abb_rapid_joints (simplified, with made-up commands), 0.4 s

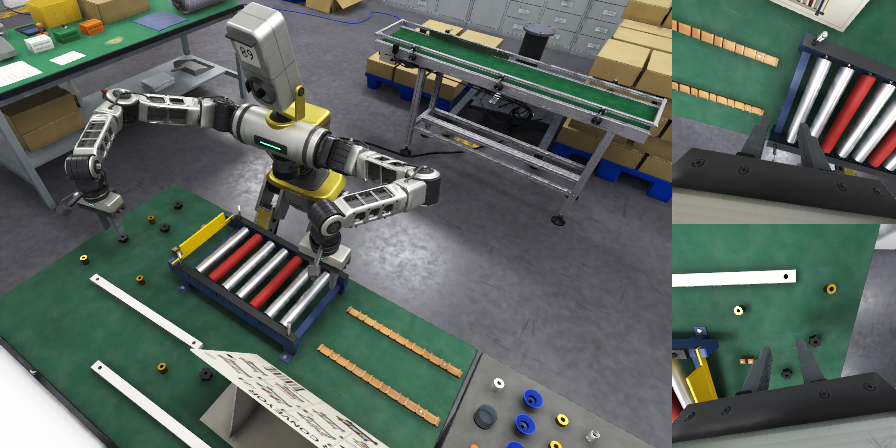R joints 112 40 -109 76 -72 90 26, 524 -252 146, -1 1 -100, 14 -99 -1, 34. L joints 130 65 -117 99 -73 98 31, 418 354 187, 0 0 -100, 0 -100 0, 39. Torso joints 292. Base. Camera 966 630 997, -64 -30 -71, -46 88 5
T_ROB_R: MoveAbsJ [112.2,39.7,-109.4,76.5,-72.0,89.6,25.8], v10, fine, tool0;
T_ROB_R: g_MoveTo 34.1;
T_ROB_L: MoveAbsJ [130.3,64.8,-117.0,98.7,-72.6,97.8,30.8], v10, fine, tool0;
T_ROB_L: g_MoveTo 39.2;
Set_torso [292.5];
Set_base [0.0,0.0,0.0];

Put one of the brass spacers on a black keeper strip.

T_ROB_R: MoveAbsJ [112.3,39.5,-109.5,76.9,-72.3,89.5,25.9], v100, fine, tool0;
T_ROB_L: MoveAbsJ [130.5,65.3,-116.9,99.1,-72.7,97.8,30.8], v80, fine, tool0;
Set_base [0.0,0.0,-3.4];
